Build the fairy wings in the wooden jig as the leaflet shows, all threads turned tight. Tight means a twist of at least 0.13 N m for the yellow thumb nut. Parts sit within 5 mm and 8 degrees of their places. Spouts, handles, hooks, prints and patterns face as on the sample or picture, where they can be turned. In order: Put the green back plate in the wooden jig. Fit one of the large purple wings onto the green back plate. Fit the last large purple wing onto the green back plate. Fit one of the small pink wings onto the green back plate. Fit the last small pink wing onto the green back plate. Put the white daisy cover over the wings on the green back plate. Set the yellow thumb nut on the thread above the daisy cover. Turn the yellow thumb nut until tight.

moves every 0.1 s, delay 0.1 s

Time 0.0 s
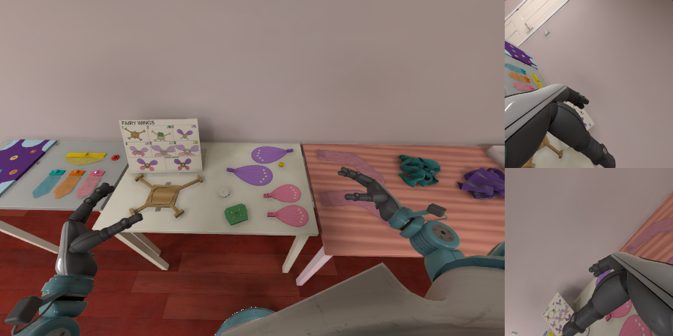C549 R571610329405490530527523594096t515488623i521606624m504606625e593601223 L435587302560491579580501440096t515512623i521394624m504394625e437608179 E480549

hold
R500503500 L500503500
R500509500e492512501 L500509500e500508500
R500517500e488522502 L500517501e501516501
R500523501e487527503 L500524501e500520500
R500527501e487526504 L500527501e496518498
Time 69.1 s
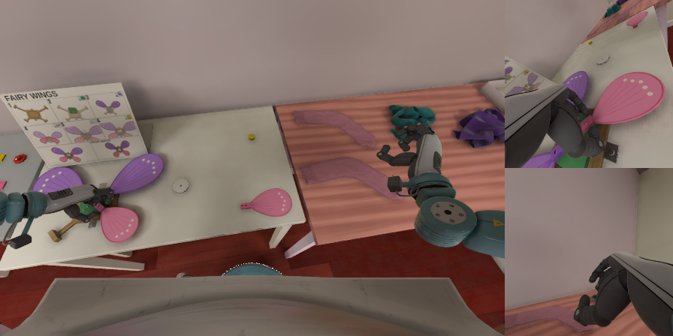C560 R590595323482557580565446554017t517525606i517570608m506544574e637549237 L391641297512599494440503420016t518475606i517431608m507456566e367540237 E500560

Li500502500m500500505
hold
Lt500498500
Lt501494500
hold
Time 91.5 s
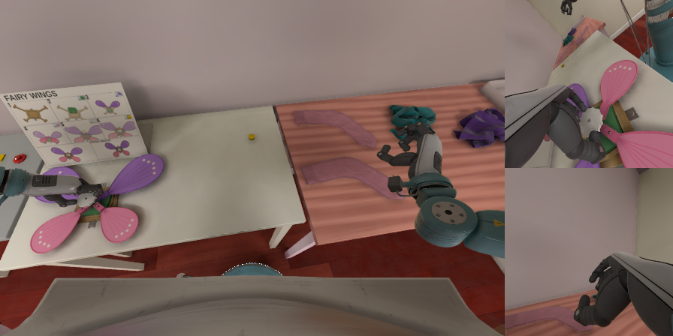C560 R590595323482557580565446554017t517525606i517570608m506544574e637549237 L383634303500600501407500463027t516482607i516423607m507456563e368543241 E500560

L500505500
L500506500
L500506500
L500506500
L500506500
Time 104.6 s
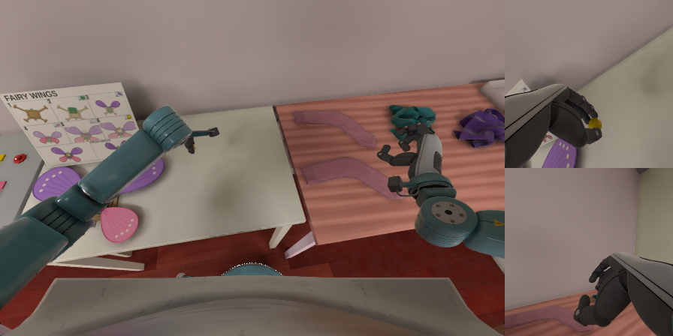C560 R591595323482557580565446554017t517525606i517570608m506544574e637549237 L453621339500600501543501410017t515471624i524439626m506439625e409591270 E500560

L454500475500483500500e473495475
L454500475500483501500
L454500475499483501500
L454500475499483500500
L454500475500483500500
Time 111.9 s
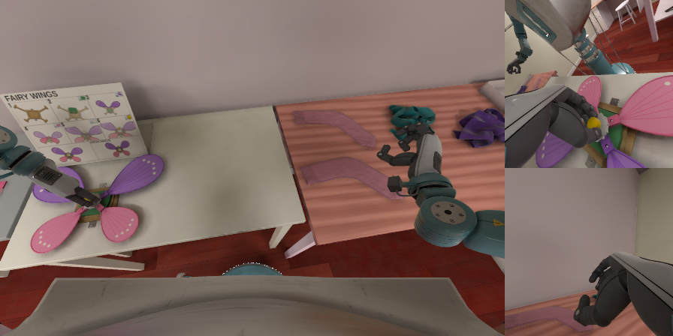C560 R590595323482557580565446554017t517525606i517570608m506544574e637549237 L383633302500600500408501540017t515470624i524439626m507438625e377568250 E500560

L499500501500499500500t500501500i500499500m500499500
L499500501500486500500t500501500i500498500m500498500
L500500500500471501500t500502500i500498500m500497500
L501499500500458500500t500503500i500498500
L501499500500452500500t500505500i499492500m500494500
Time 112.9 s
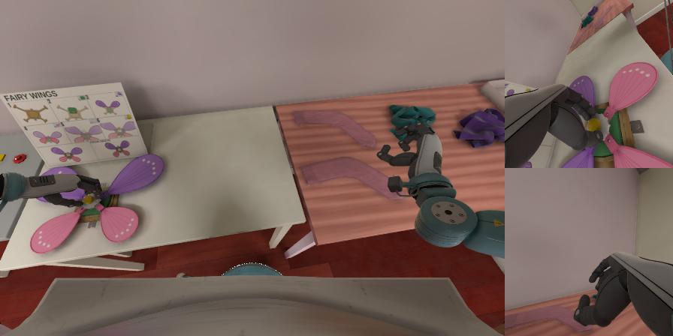C560 R590595323482557580565446554017t517525606i517570608m506544574e637549237 L383632302500600499427499432031t515476624i524429626m507430626e373564224 E500560

L501500499501449499500e521523463
L501500500501450500500e532541470
L499500501500449500500e538548480
L498499501501448500500
L499500501501446501500
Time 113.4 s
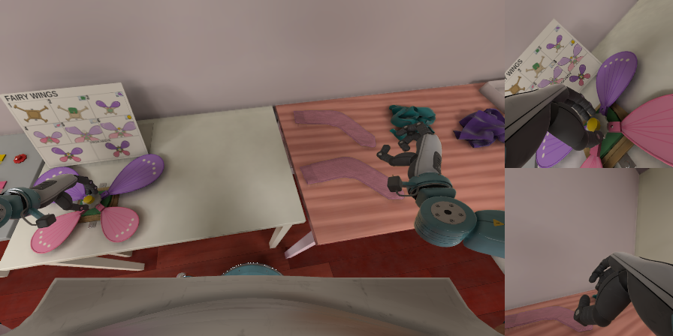C560 R591595323482557580565446554017t517525606i517570608m506544574e637549237 L383632302501600500501500400031t515476624i524430626m507430626e385577207 E500560

L500501500500444501500t500497501i500506500m500505500
L499500500500443500500t500496501m500506500
L500501500499447500500i500506500
L501501501499457500500t500494500i500506500m500506500
L501501500499475501500t500494500i500506500m500506500
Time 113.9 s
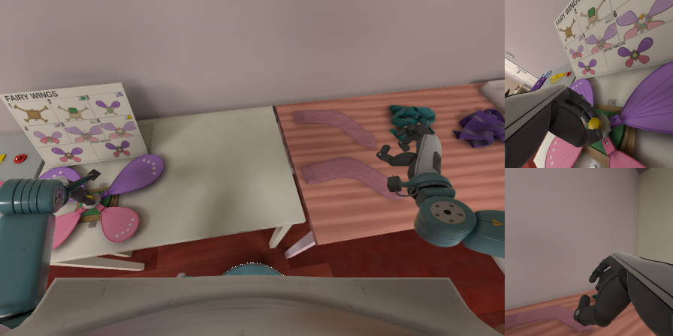C560 R590595323482557580565446554017t517525606i517570608m506544574e637549237 L383632302500600501588500453022t515473625i524436626m507435626e408601217 E500560

L500501500499501501500t500499500i500507500m500503500
L500501500499525500500t501496499i500502499m499502499
L500502500499543500500t501491497i499503498m499503498
L501502499499552500500t501486496i499504498m499505498
L500501499499555500500i499505498m500505498
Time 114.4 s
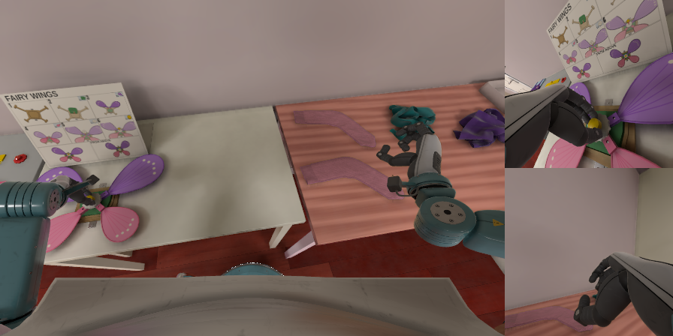C560 R590595323482557580565446554017t517525606i517570608m506544574e637549237 L383632302500600500571501430017t516471625i524439626m506438626e406599215 E500560

L500501500500556499500t500488497i499506498
L500501500500555499500
L500501500500553499500
L500501500500551499500e464456519
L499501500500549499500
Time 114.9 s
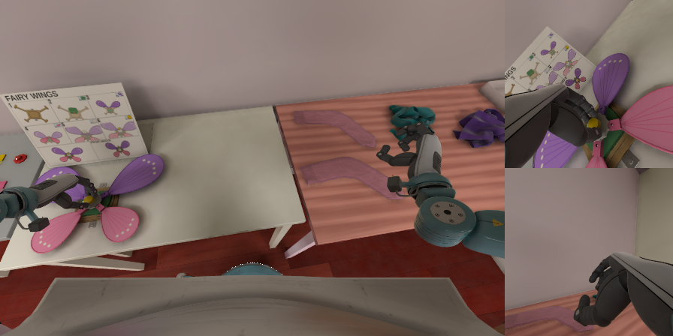C560 R590595323482557580565446554017t517525606i517570608m506544574e637549237 L383632302500600500481500402017t515470625i524439625m506438626e381573208 E500560

L499501500500551499500
L499501501500553500500
L499500501500553500500
L499500500500552499500
L499500500500551499500
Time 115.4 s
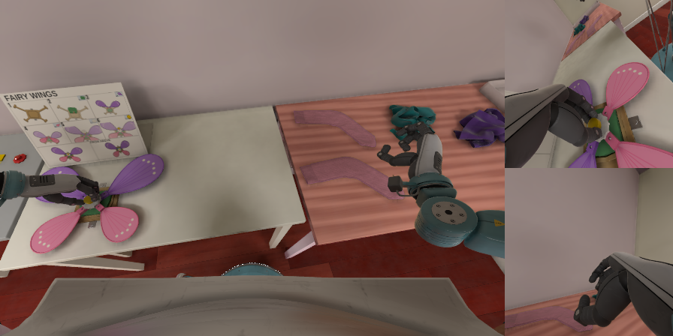C560 R591595323482557580565446554017t517525606i517570608m506544574e637548237 L383632302500600500410500456017t515471625i524439625m506438625e373565226 E500560

L499500500500551500500
L499500501500547500500
L500500501499539500500
L500500501499526501500
L500500500500513501500
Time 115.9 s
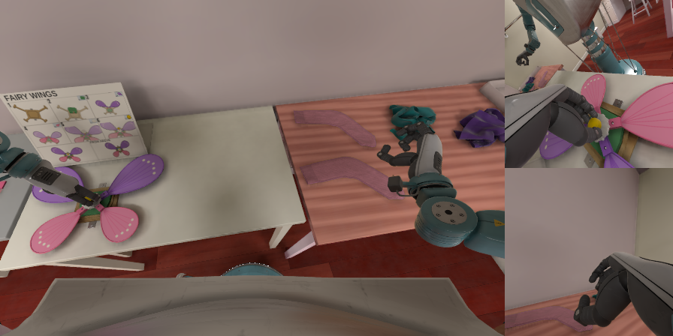C560 R590595323482557580565446554017t517525606i517570608m506544574e637548237 L383632302501600500406501534017t516470625i524439625m506438625e376569247 E500560

L500500500500504500500
Lt499488497
hold
Lt499491498i499504499m500504499
L500500500500503500500t500497500i500501500m500501500
Lt500501500i500499500m500499500
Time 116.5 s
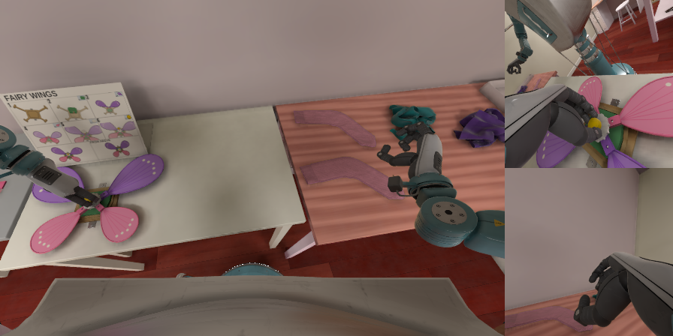C560 R590595323482557580565446554017t517525606i517570608m506544574e637548237 L383632302500600500408501540017t515470625i524439625m506438626e377569250 E500560

L500500500500492500500t500501500i500499500m500499500
L500500500500477500500t500502500i500498500m500498500
L500500500500463500500t500502500i500497500m500497500
L500500500500454500500t500505500i500493500m500494500
L500500500500450500500
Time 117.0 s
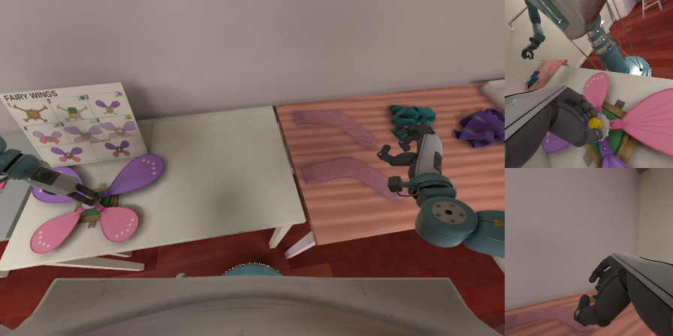C560 R591595323482557580565446554017t517525606i517570608m506544574e637548237 L383632302500600500401500513022t515473625i525436626m506435626e375568243 E500560

L501500501500450500500t500503500i499496500e499498454
L501500501500450500500
L499500499501447500500e509506451
L499500499501446500500e513509455
L500500499500447500500t500499499m500500499e525527461
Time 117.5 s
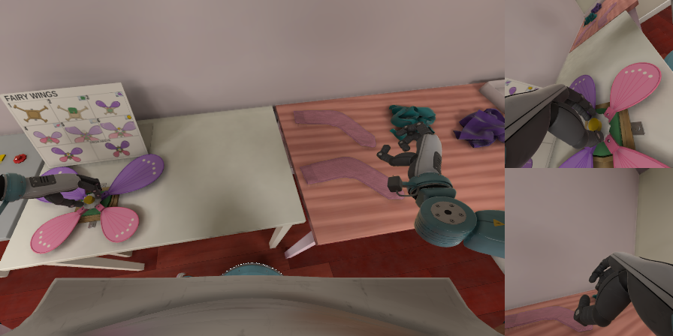C560 R591595323482557580565446554017t517525606i517570608m506544574e637549237 L383632302500600499430500429031t515477625i524431626m506430626e374566220 E500560

L501500500500448500500e534539470
L500500501501447500500
L499500501501446500500e542546492
L499500501500445500500
L499500500500444501500t500497500i500505500m500503500
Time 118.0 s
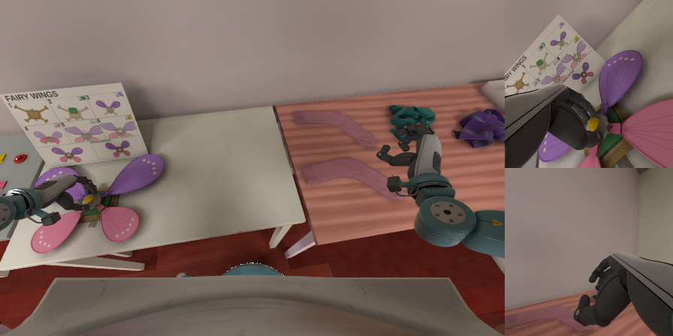C560 R590595323482557580565446554017t517525606i517570608m506544574e637549237 L383632302501600500518500402030t515476624i524431626m506430625e391585206 E500560

L500500500500443501500t500496500i500506500m500504500
L500500500499446500500i500506500m500504500
L501500501499456500500t500497500i500506499m500504500
L501501501499472500500t500497500i500506500m500504500
L501501500499498501500t500501500i500503500m500504500
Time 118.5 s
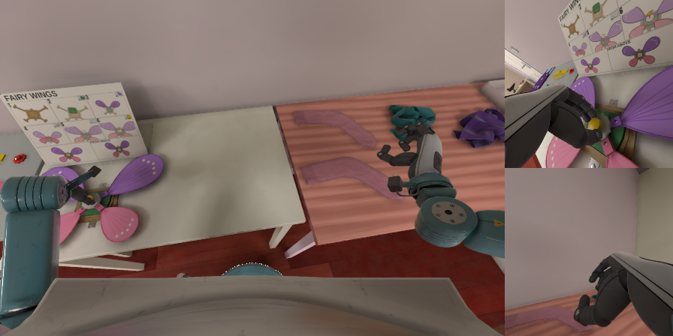C560 R590595323482557580565446554017t517525606i517570608m506544574e637548237 L383631302500600501591500458022t515473624i524437626m506434625e413604221 E500560

L500502500499523501500i500499500m500505500
L500502500499542500500t501498500i499503499m500500499
L500502500499551500500t501493499i499505499m500500499
L501501500499555500500t500488498i499507499m500501499
L501501499500556499500t500489497i499506498m500503499
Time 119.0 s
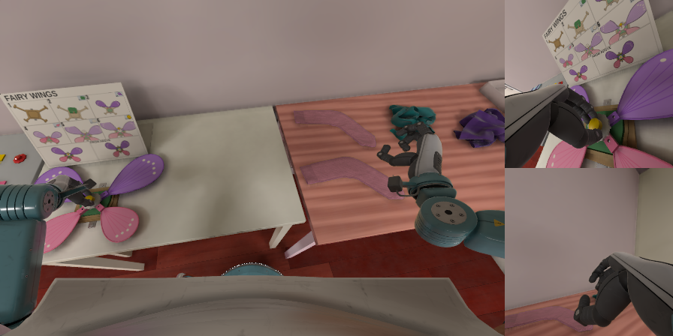C560 R590595323482557580565446554017t517525606i517570608m506544574e637549237 L383632302499600500565501424019t515472624i524439626m506438624e405598212 E500560

L500502499500556499500t500489497i499507498m500504499
L500502499500555499500m500505499e452446505
L500501500499553499500e462457518
L499501500500551499500t502490498
L499501500500552499500
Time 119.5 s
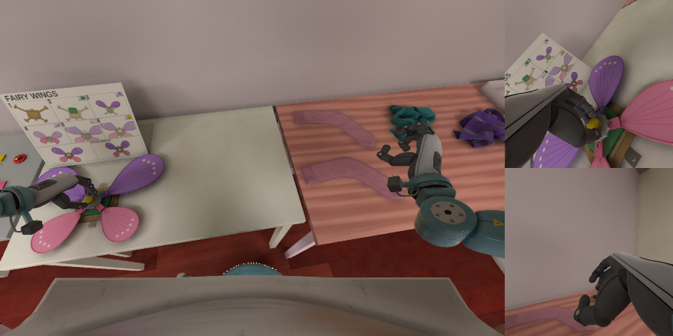C560 R591595323482557580565446554017t517525606i517570608m506544574e637549237 L383632302500600500481500402017t514471624i524439626m506438625e380573210 E500560

L499501500500555500500
L499501500500556500500
L499501500500556500500
L499501500499556500500
L499501500499554500500
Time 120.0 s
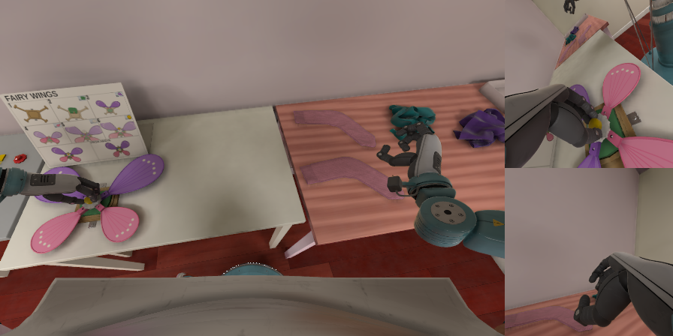C560 R590595323482557580565446554017t517525606i517570608m506544574e637549237 L383632302500600501405500469017t515471624i524440626m507439625e374567232 E500560

L499500500499546500500
L499500500499535500500
L499501500499519500500
Lt499489497m500503499
L499500500500501501500
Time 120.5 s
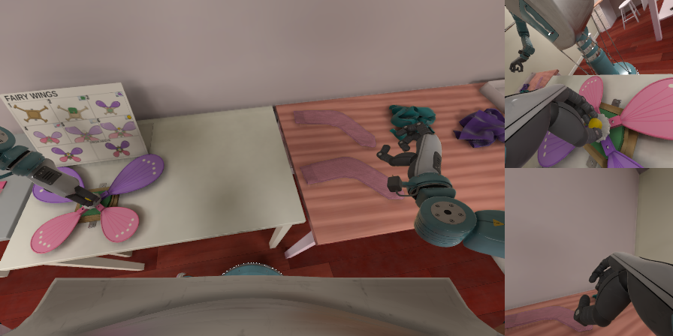C560 R590595323482557580565446554017t517525606i517570608m506544574e637549237 L383632302501600500408501539017t515471624i524439626m507438625e378570249 E500560

hold
hold
L500501500500503500500t500495499i499504499m500502499
Lt501500500i500501500m500501500
L500501501500492500500t500501500i500499500m500499500
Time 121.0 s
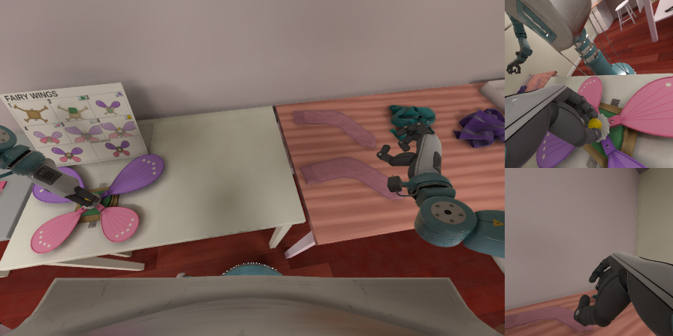C560 R590595323482557580565446554017t517525606i517570608m506544574e637549237 L383632302500600500409500541017t514471624i524439626m507438625e378570250 E500560

L500501501500477500500t500502500i500498500m500498500
L499501500500462500500t500502500i500498500m500497500
L500501500500452500500t500503500i500497500m500497500
L500500500500447500500t500505500i500490499m500494500e492491452
L501499500501447500500t501503500i499491499
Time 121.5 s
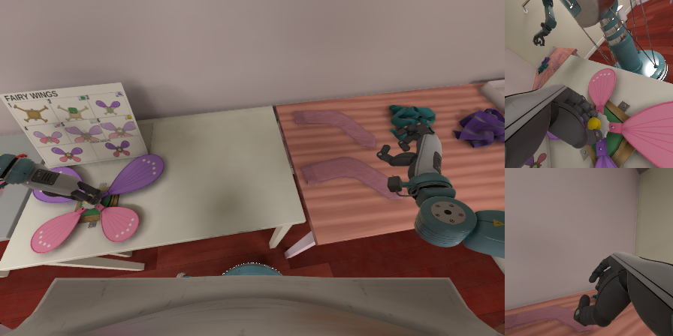C560 R591595323482557580565446554017t517525606i517570608m506544574e637549237 L383632302500600500400500503022t514473625i524437626m507435625e375568239 E500560

L501500500501446500500i499495499
L500501499500445500500
L499501499500446499500i500501500e515512458
L500500500501448499500i500501500e528532463
L500500500501448500500e536542472
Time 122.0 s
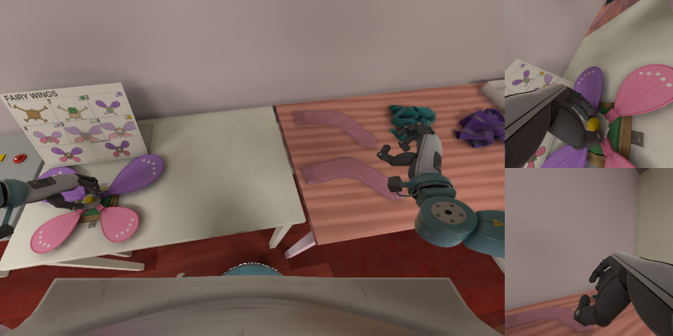C560 R591595323482557580565446554017t517525606i517570608m506544574e637549237 L383632302500600499442499419032t515477624i524429625m507430625e376567214 E500560

L500500500500447500500
L499500501500445501500e544548496
L499500501500444501500
L500500501500443501500t500495500i500504500m500505500
L500500500500443500500
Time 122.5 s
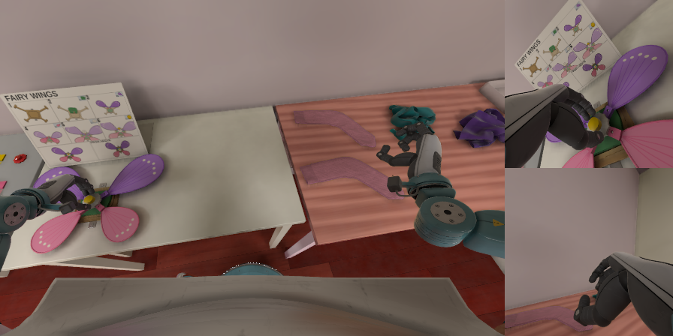C560 R590595323482557580565446554017t517525606i517570608m506544574e637549237 L383632302500600500533500406032t515477624i524430625m507430625e397591208 E500560

L501500500500449500500t500495500i500504500m500505500
L501501501499459500500t500495500i500504500m500505500
Lt500495500i500504500m500505500
L501501500499506501500t501500500i500504500m500505500
L500501500499530501500i500504500m499500500
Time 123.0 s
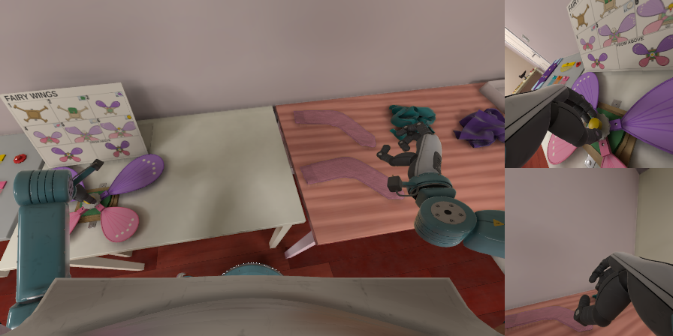C560 R590595323482557580565446554017t517525606i517570608m506544574e637549237 L383632302500600501594500466020t514471625i524436625m507437626e415605223 E500560

L500502500499546500500t501497499i500499500m500501499
L501502500499553499500t500492499i500501500m500502499
L501502500500555499500t500488497i500502499m500504498
L501501500500556499500t500488497i499505498m500506498
L501502500500556499500
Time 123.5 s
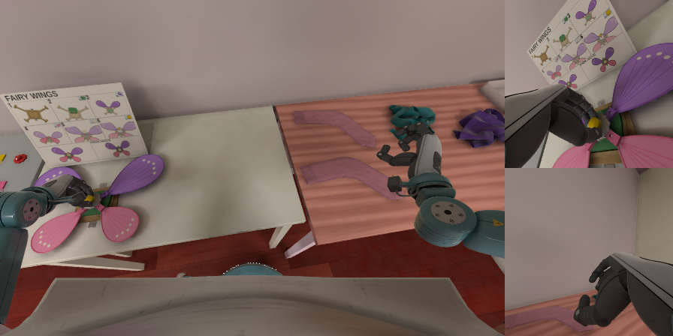C560 R590595323482557580565446554017t517525606i517570608m506544574e637549237 L383632302500600500543500410018t515470625i524437625m506437625e398592208 E500560

L500502500500554499500
L500501500500551499500e466462521
L500501500500551499500
L500501500500553499500
L500501500500555500500
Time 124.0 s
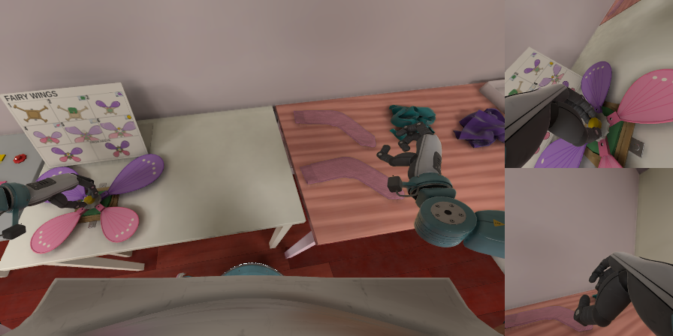C560 R590595323482557580565446554017t517525606i517570608m506544574e637549237 L383632302500600500450500413017t515470624i523437625m507438625e377569214 E500560

L500501500500554500500
L500501500499554499500
L500501500499554499500
L500500500499552500500
L500500499499544500500
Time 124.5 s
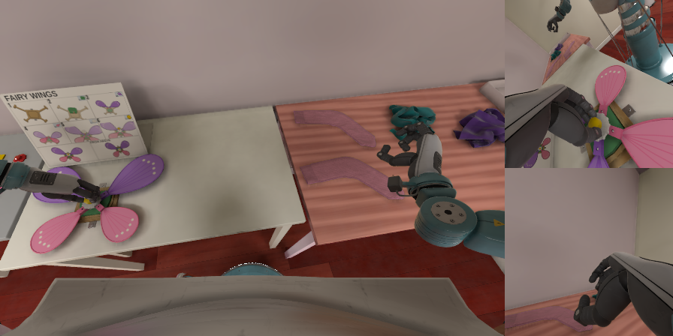C560 R590595323482557580565446554017t517525606i517570608m506544574e637549237 L383632302501600500400501493017t515470624i524437625m507438625e374568238 E500560

L500500499499532500500t499489497
L501500500499517500500t499490497i500504499
Lt498492498i500503500m500504499
hold
Lt499492498
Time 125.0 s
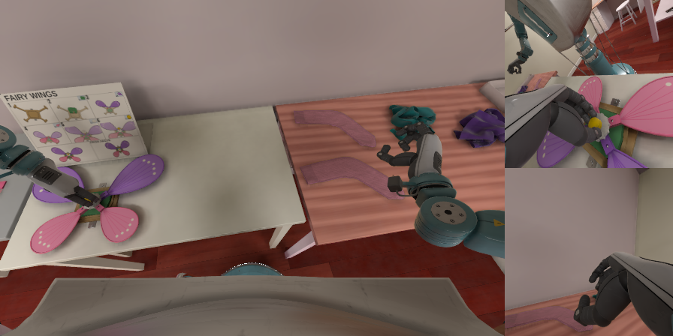C560 R590595323482557580565446554017t517525606i517570608m506544574e637549237 L383632302501600499408501540017t515470624i524437625m507438625e378570250 E500560

Lt500493498
L500501500500502500500t500497499i500501499m500502499
L500501500500505500500t501500500i500499500m500499500
L500501500500496500500t500501500
L500500500500481501500t500502500i500498500m500498500
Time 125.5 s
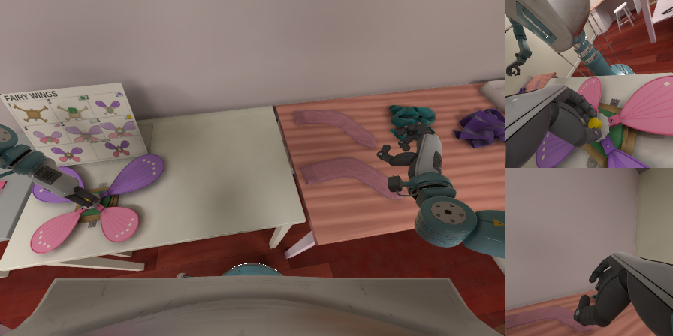C560 R590595323482557580565446554017t517525606i517570608m506544574e637549237 L383632302501600499410501543019t514471624i524437625m507437626e378570250 E500560

L500500500500465501500t499502500i500497500m500497500
L500501500501454500500t500504500i500496500m500496500
L500500500501449500500t501504500i500495500m500494500
L500499500500448500500e495491452
L501499500500448499500
